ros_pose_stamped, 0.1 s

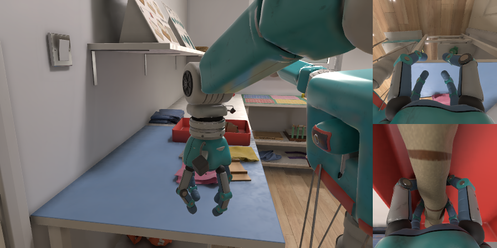R 431 -654 19, 6 0 -100, 74 67 5, 41, tips 0 -27 123, 27 0 123, 0 27 123, -26 0 123. L 424 224 120, -1 1 -100, 74 67 0, 43, tips 0 29 123, 28 0 123, 0 -28 123, -28 0 123. Base. Camera 405 646 371, 12 -96 -24, -99 -13 0
right_pose: {position: {x: 0.4311, y: -0.6537, z: 0.0187}, orientation: {x: 0.405, y: 0.914, z: 0.014, w: 0.029}}
right_gripper: {position: 0.0405}
right_thumb: {thumb_x: 0.0000, thumb_y: -0.0273, thumb_z: 0.1234}
right_index: {index_x: 0.0273, index_y: 0.0000, index_z: 0.1230}
right_middle: {middle_x: 0.0000, middle_y: 0.0266, middle_z: 0.1228}
right_ring: {ring_x: -0.0261, ring_y: 0.0000, ring_z: 0.1229}
left_pose: {position: {x: 0.4236, y: 0.2245, z: 0.1199}, orientation: {x: -0.405, y: -0.914, z: -0.002, w: 0.004}}
left_gripper: {position: 0.0433}
left_thumb: {thumb_x: 0.0000, thumb_y: 0.0286, thumb_z: 0.1230}
left_index: {index_x: 0.0283, index_y: 0.0000, index_z: 0.1228}
left_middle: {middle_x: 0.0000, middle_y: -0.0281, middle_z: 0.1229}
left_ring: {ring_x: -0.0281, ring_y: 0.0000, ring_z: 0.1228}
base: {forward: 0.0000, left: 0.0000, turn_left: 0.000}

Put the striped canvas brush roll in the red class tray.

right_pose: {position: {x: 0.4312, y: -0.6535, z: 0.0185}, orientation: {x: 0.406, y: 0.913, z: 0.014, w: 0.029}}
right_gripper: {position: 0.0493}
right_thumb: {thumb_x: 0.0000, thumb_y: -0.0297, thumb_z: 0.1235}
right_index: {index_x: 0.0309, index_y: 0.0000, index_z: 0.1231}
right_middle: {middle_x: 0.0000, middle_y: 0.0336, middle_z: 0.1228}
right_ring: {ring_x: -0.0330, ring_y: 0.0000, ring_z: 0.1227}
left_pose: {position: {x: 0.4237, y: 0.2245, z: 0.1199}, orientation: {x: -0.405, y: -0.915, z: -0.002, w: 0.004}}
left_gripper: {position: 0.0441}
left_thumb: {thumb_x: 0.0000, thumb_y: 0.0291, thumb_z: 0.1232}
left_index: {index_x: 0.0283, index_y: 0.0000, index_z: 0.1227}
left_middle: {middle_x: 0.0000, middle_y: -0.0292, middle_z: 0.1228}
left_ring: {ring_x: -0.0284, ring_y: 0.0000, ring_z: 0.1229}
base: {forward: 0.0001, left: 0.0000, turn_left: 0.000}
